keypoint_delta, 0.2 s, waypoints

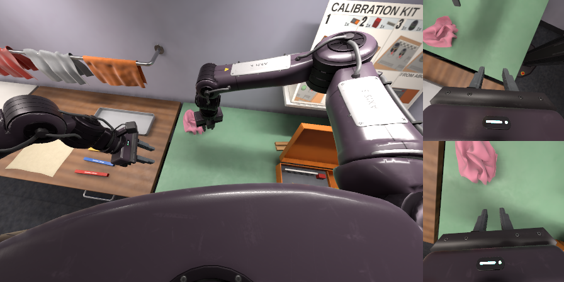R -15 559 367, -3 99 11, 96 0 27, 27. L -221 477 195, 43 90 8, 17 0 -99, 40. Base. Head -6 62. Camera 713, 0 88 47, 100 0 0

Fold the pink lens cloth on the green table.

R487552567504500503506499494 L499500500 B500500501
